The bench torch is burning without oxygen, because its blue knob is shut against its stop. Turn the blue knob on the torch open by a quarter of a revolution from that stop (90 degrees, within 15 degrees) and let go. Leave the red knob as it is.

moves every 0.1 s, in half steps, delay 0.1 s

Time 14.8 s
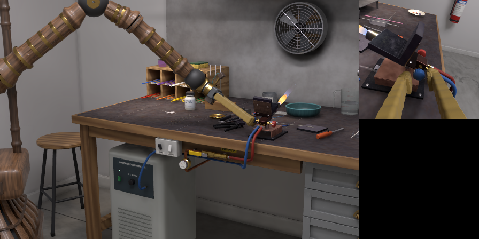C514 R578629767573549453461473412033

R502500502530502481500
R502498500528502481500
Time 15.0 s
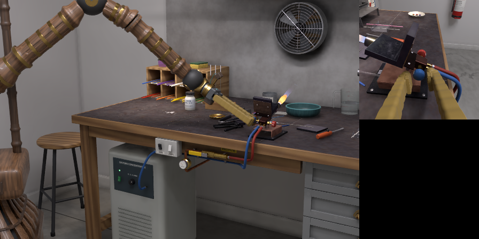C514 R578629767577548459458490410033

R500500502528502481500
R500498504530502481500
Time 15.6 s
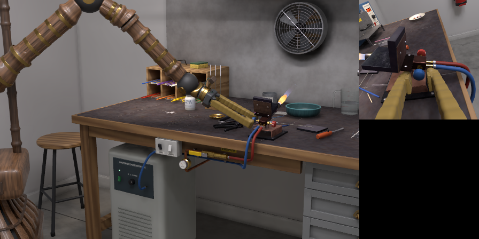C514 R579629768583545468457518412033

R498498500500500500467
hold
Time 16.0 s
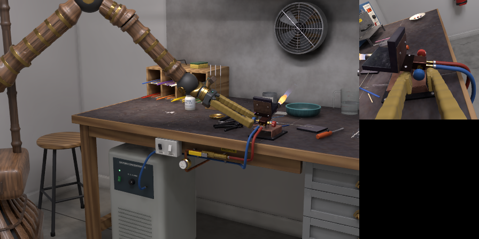C514 R579629768584545469457518412030

hold
hold
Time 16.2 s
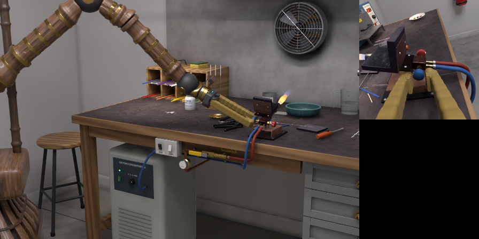C514 R579629768584545469457518412027

hold
hold
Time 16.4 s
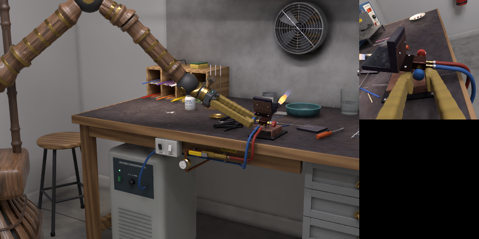C514 R579629768584545469457518412027

hold
R500500500492500506500
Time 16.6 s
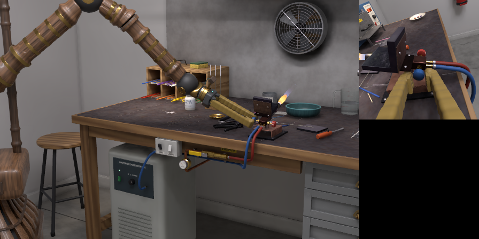C514 R579629768584545469457518412026

R500500498480500514500
R500500498472498517500
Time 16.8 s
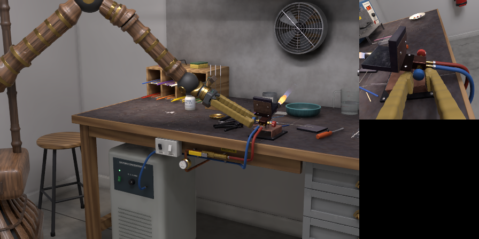C514 R578629767581547465456510410026

R500500498470496517500
R500500498470496517500
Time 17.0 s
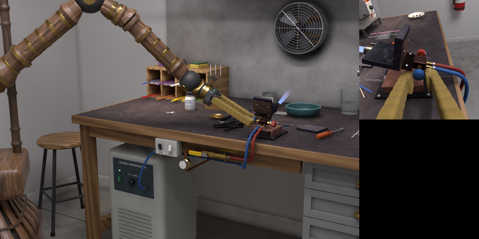C514 R578629767579548462457499410026

R500498498472496517500
R500498498472496517500
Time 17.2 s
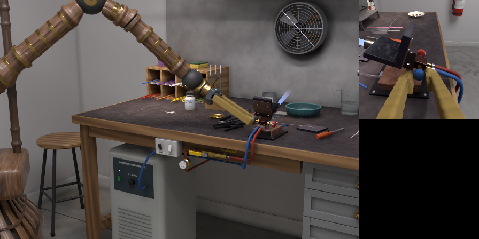C514 R578629767576549457458486410026

R498498498470496519500
R498500498478496513500
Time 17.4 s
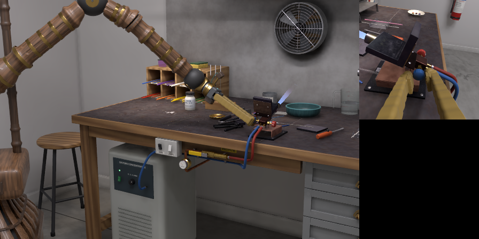C514 R578629767572550451461470413026

hold
R500500500498498502500
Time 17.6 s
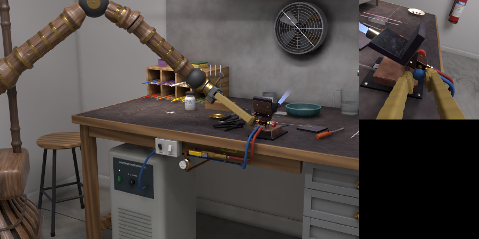C514 R578629767571549450462466414026

hold
hold
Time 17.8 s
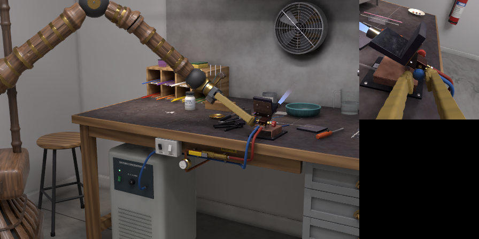C514 R578629767571549449463465414026

R500500500502500500510
R498500500500498500507
R498500500500498500500
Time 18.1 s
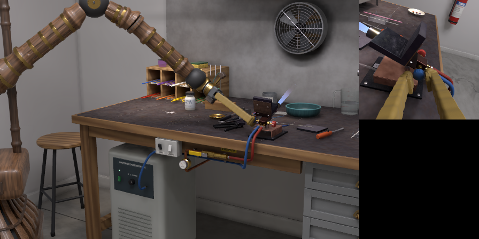C514 R578629767571549449463465414026

hold
R498496502
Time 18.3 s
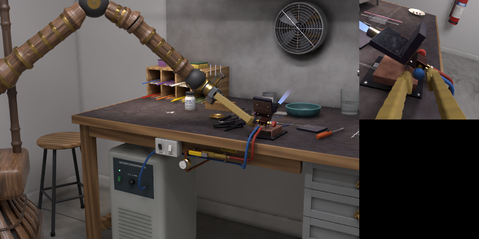C514 R578629767571549450463465414033

hold
R498498502
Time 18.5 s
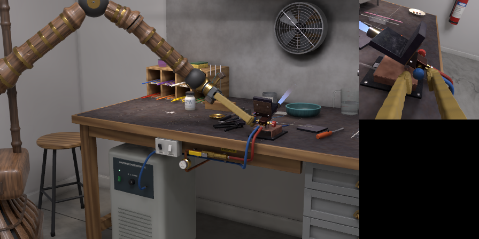C514 R578629767571549450463465414033

R488498508
R476496515
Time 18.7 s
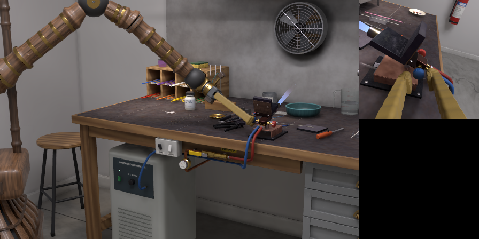C514 R577629767571549450463465414033

R451484521
R428472518
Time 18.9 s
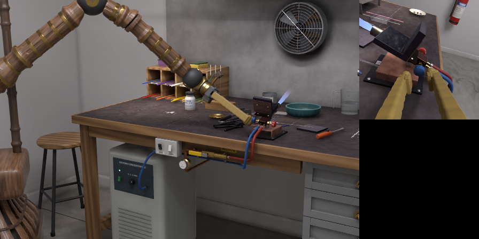C514 R574628769572549450463465414033

R422454506
R426446492
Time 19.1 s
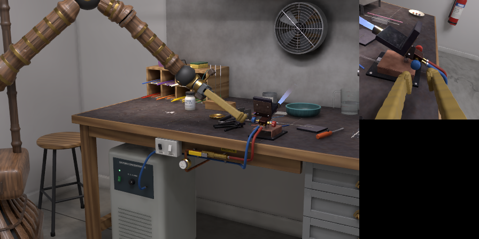C514 R565624771572548450463465414033

R434438478
R443442473
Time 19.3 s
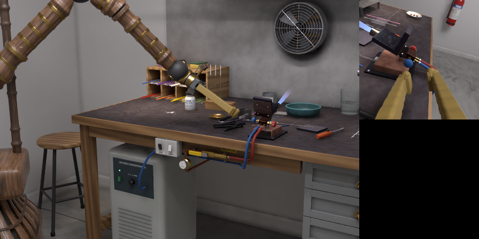C514 R557618769572548450464466413033

R464464481
hold
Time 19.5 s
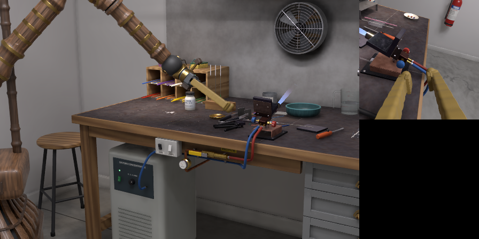C514 R551612766572548451464466413033

R500498498
hold
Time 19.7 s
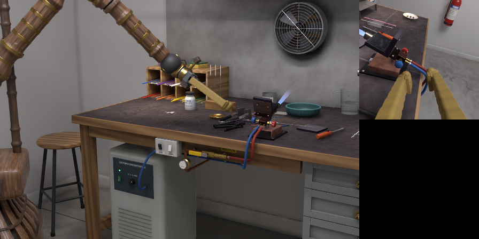C514 R551612766572549450464465414033

hold
hold
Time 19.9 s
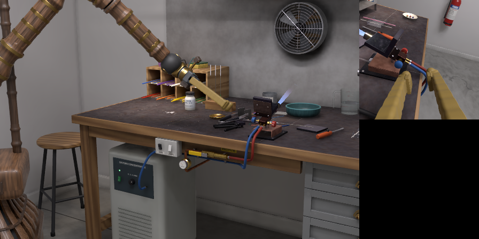C514 R551612766572549450463465414033

hold
hold
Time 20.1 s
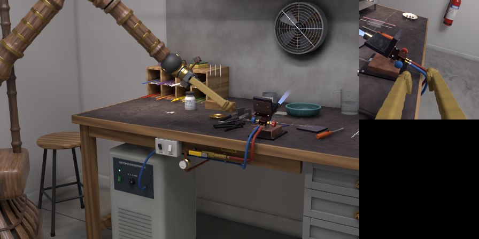C514 R551612766571549450463465414033

hold
hold
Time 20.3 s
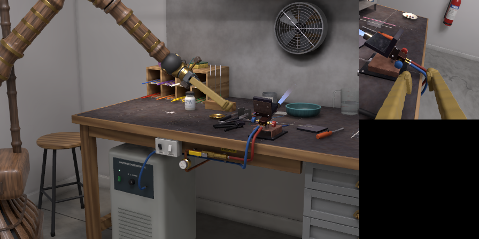C514 R551612766571549450463465414033

hold
hold
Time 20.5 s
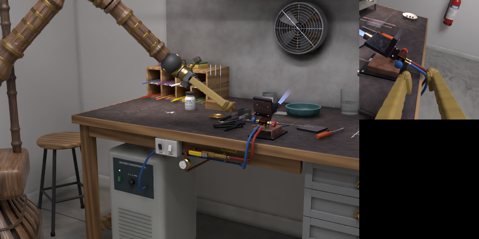C514 R551612766571549450463465414033

done
